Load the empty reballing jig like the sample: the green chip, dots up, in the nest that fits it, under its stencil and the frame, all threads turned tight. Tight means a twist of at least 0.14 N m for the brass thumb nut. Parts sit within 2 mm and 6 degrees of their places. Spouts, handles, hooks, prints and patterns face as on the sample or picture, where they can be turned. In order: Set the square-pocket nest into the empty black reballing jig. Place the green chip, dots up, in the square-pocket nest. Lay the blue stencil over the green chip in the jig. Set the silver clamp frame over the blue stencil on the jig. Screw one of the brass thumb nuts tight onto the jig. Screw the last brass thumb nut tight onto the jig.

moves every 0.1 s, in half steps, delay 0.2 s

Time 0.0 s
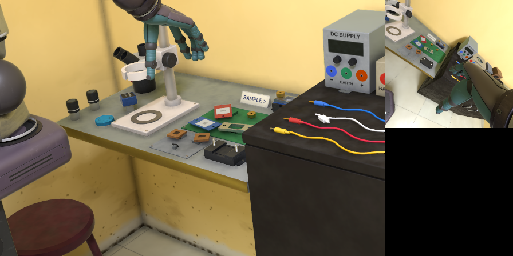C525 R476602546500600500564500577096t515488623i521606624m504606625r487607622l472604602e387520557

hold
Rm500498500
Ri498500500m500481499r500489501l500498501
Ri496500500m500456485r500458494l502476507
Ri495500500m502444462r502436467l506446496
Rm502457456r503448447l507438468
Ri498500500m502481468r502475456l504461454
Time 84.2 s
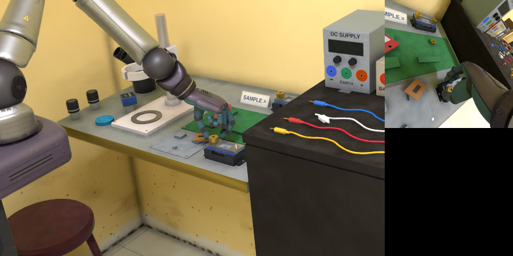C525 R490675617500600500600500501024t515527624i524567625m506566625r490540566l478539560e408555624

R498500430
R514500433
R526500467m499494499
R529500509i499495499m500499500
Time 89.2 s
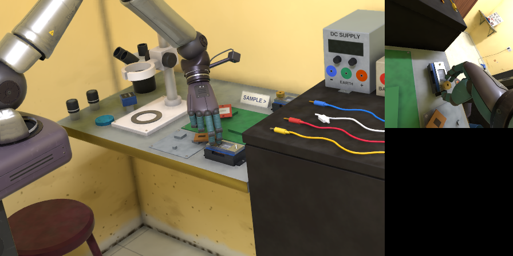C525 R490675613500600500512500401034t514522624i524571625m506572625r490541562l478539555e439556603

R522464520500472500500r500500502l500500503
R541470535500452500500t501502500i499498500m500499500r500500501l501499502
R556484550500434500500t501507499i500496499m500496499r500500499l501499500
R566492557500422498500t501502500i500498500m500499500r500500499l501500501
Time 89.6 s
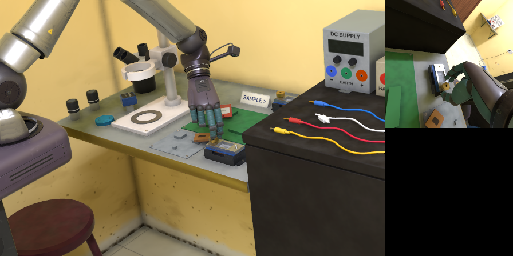C525 R494670615500600500525500403033t514523624i523570625m506571625r490540566l478539559e438554602

R571498562500416498500t500499500i500501500r500500501l500500501
R573500563500414498500t500497501r500500501e508508502
R573502563500412500500e513510497
R573502563500412500500
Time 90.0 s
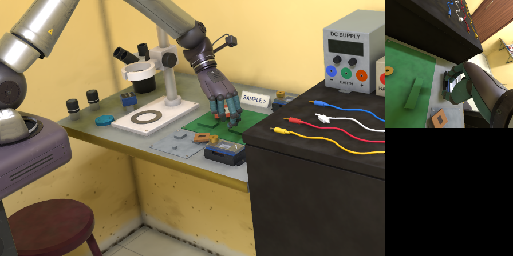C525 R504669624500600500560500420030t515525624i523569625m506570625r490540566l479539559e439555602

R573500563500412498500
R573500563502414499500
R573500563502414499500
R568512558502420499500
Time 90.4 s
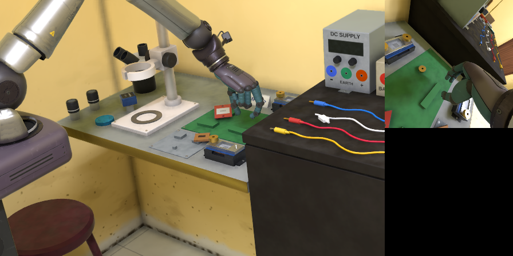C525 R516669635499600499591500459032t515523624i523570625m506570625r490540566l479539560e443557600

R560528549500432498500
R546540538500450498500
R529544524
R514536510
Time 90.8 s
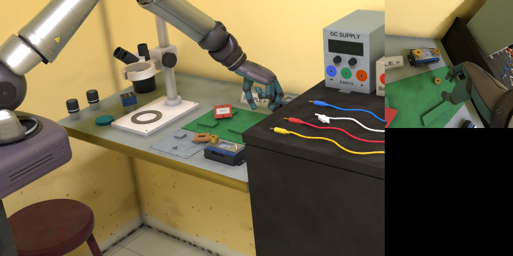C525 R528673645500600499600500505032t515523624i523570625m506570625r490540566l479539560e451564595

R503522503502496500500
hold
hold
hold
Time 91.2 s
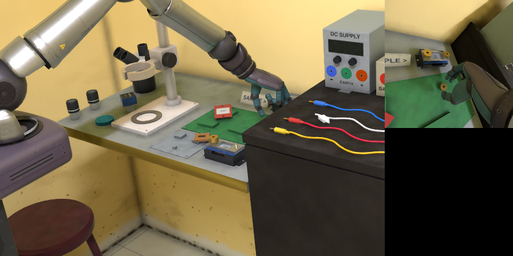C525 R530678647500600499599500510032t515523624i523570625m506570625r490540566l479539560e453568595

hold
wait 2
R501506496e498506510
R501514494e499510512
R501520496500502498500e501514513
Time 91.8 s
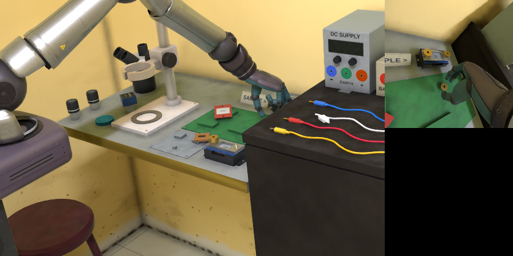C525 R530678646500600500599500510032t515523624i523570625m506570625r490540566l479539560e453568595

R499522498e502516511
R499520498e502514507
R499518498e502514509
Re502510507
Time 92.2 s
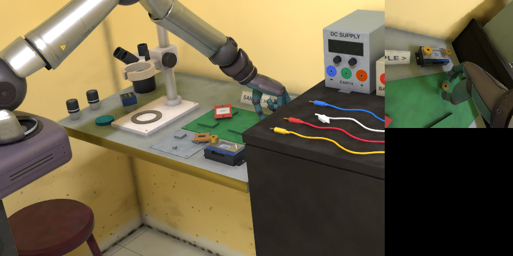C525 R530682646500600500600500509032t515523624i523570625m506570625r490540566l479539560e453570597

R498506500
hold
Rt500506500i500495500m500495500
hold
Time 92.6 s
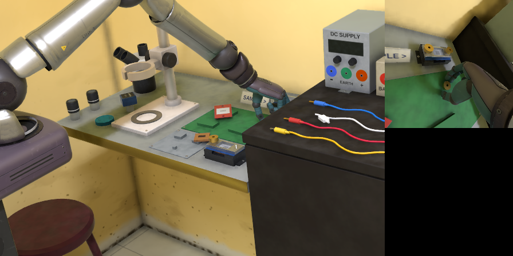C525 R530683646500600500600500509032t515524624i523570625m506570625r490540566l479539560e454571597

Rt500506500m500495500
Rt500504500i500495500m500495500
Rt501509498i500496499m500496499r500500499l500500499
Rt502521493i499490497m500491496r500500497l501500497
Rt503529488i498487495m499488494
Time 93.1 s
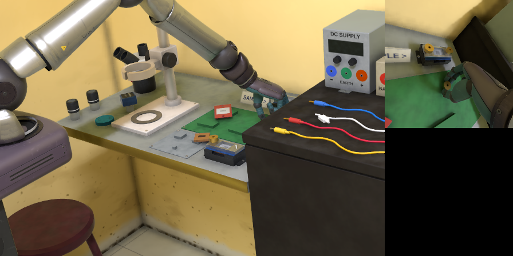C525 R530683646500600500600500509020t515529625i523564626m506564626r490540566l479539560e454571598

Rt502523491i498489496m499490495r500500497
Ri498488496m500489496r500500497l501500497
Rt501519493
Rm500490496r500500497
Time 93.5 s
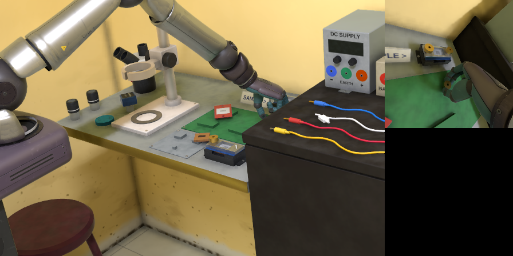C525 R530683646500600500600500509015t516533624i524564625m505563625r490540563l479539557e454571598

Rt501517494i498489497m500491496r500500497l500500498
Rt500516495i499490498m500492497l500500498
R500494498t500514496i499491498m500493497r500501497l500501498
R500486498t500513496i499492497
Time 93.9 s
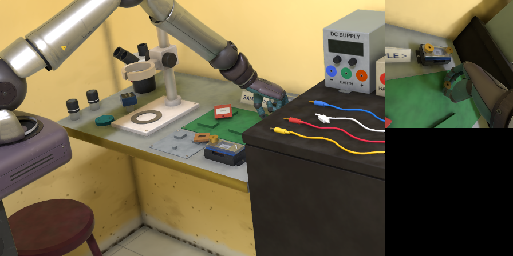C525 R530683646500600500600500509016t516533624i524564625m506563625r490540560l479539554e454571598

R500474498t501512497i498494498m500494498l500501499
R498458500t501510497i498495498m500496498r500501499l500501499
R491446487502496500500
R478440464500488500500t501510497r499501499l500501499
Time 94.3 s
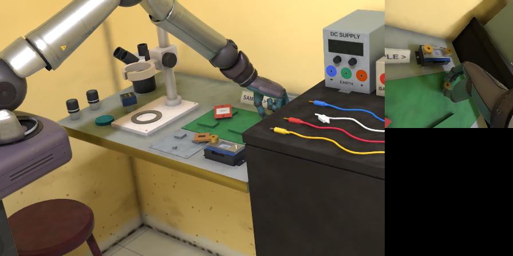C525 R530680646500600500600500509017t515531624i524563625m506563625r490541557l479541552e453569596

R463446433500478500500t501511497r499501499e475424449
R448462407500468500500t502513496i499493498m500494498e468420445
R439476393500464500500t502514496m500493498r500502499e463424450
R433486385500462502500e453432472
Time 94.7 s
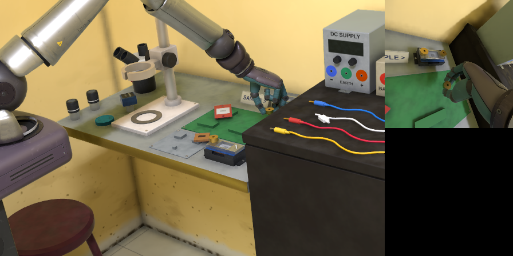C525 R527672640501600500599499517017t515532624i523563625m506563625r490542556l478541551e449558589

R429492384500460502500i499492498e439442514
R430490382500460502500i499493498e439454531
R430490382501460502500t501513496m500494498e454464512
R431490385502462500500t501512496m500495498e476468482
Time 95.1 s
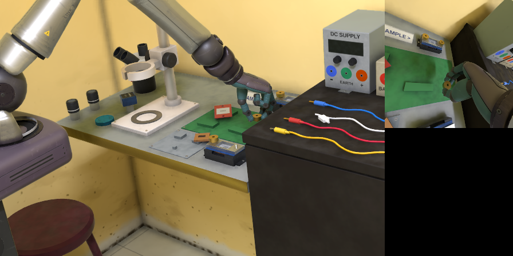C525 R516670621501600500592500538016t515532624i524563625m506563625r490543556l478542551e440547589

R442498400502468500500t501511497i499494498
R459512431500478500500
R476520461
R489518485500494502500
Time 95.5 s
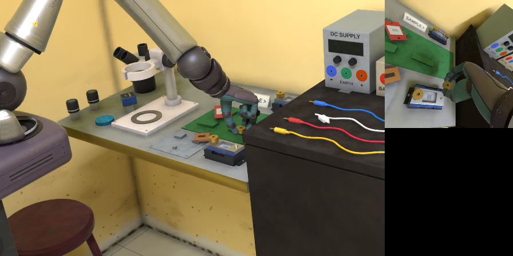C525 R505669602500600501582499557017t515532624i524563625m506563625r490543556l478542551e437543586

R496510493
hold
hold
hold
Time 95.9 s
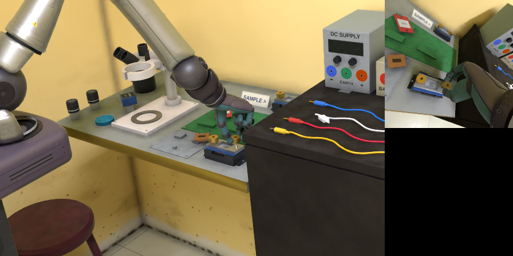C525 R504672600500600500580500560017t515531624i524563625m506563625r490543556l478542551e439545586

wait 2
R498504500
R498510500
R498514500
R498514500500502498500
R498510500500512498500
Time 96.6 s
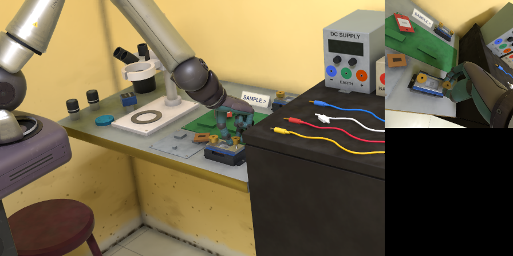C525 R504673600499600500580500560017t515531624i524563625m506563625r490543556l478542551e440546587

R498504500500530500500
R498502500498560500500
R498502500498584500500
R496502501500596500500t501513496e427526622
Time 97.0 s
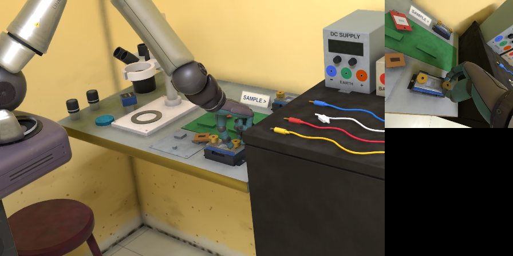C525 R504674600500600501586500551017t515531624i524563625m506562625r490543556l478542551e438546591

R496502501500592500500
R498500500500572500500
R498500500500550500500t502513496i498493498m500494498
R498500500500528500500t502514496
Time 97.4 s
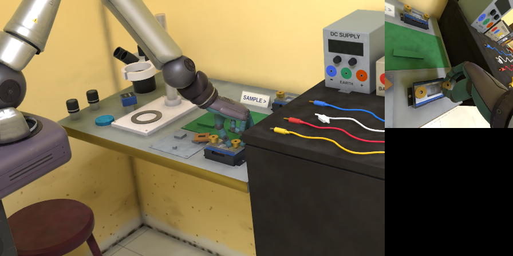C525 R504674600500600500600500503016t515532624i524563625m506563625r490543556l478542551e427550608

hold
hold
hold
hold
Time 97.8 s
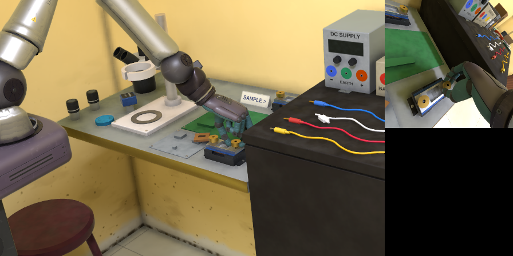C525 R504674600500600500599500487016t515532624i524563625m506563625r490543556l478542551e425551612

R500502498t501507498i499496499m500497499
R502502499t500499500i500499500m500499500
R509502498t500498500i500502500m500502500
R514502501t500498500i500503500m500503500
R516502518
R512500536i500501500
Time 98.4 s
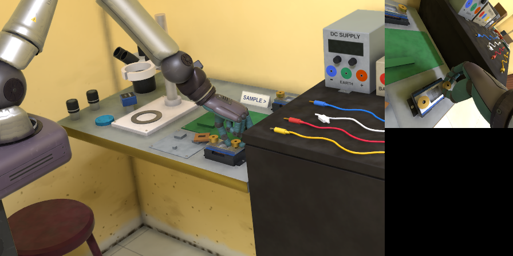C525 R504675601500600500599500487022t514528624i524565625m506564625r490543556l478542551e426552611

R495498536i500499500
R478498522t502505499
R468498480t501501500r500499502l500499502e472504522
R471498450t500499500i500501500r500498506l500498505e481506518
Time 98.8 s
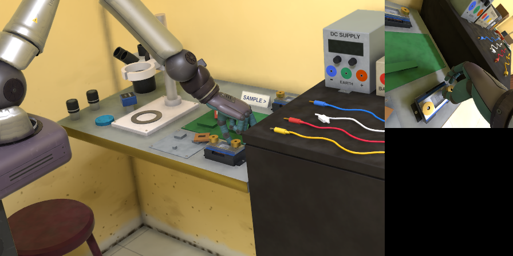C525 R505675605500600500599500487022t514529624i524565625m506566625r490543556l478542551e424552613

R488500431t500498500e503506503
R504502431r500499504e521504489
R521502464m500495499r500500502l501500502e529500480
R530500505i499495499m500499500r500500502e527498480
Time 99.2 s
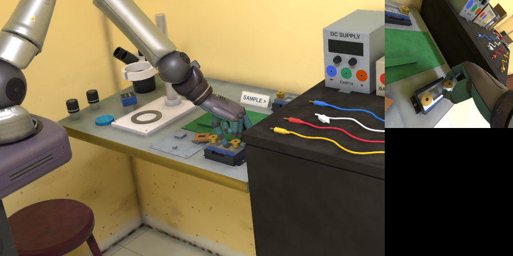C525 R502675597500600500599500487026t515527624i524570626m506567625r490541561l478540556e423553615

R526498547i500499500r500500502l501500502e513498491
R513498567m500501500r500500502l500500502e497500503
R491498562e480500516
R477498538t505506500r500499501e470502522
